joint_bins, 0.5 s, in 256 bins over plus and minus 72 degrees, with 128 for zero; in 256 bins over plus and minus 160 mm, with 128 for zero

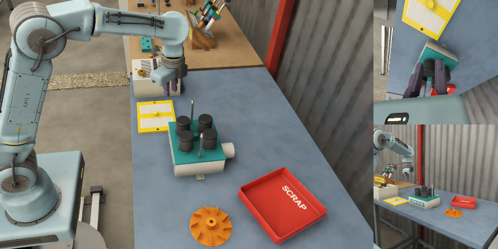R joints -17 19 3 88 -26 87 43, 525 163 174, 0 1 -100, 74 67 0, 25. Torso joints 393. Base. Camera 437 -581 715, 13 72 -68, 99 -15 3

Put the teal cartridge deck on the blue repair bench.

138 136 111 108 128 145 159 87 128 128 128 128
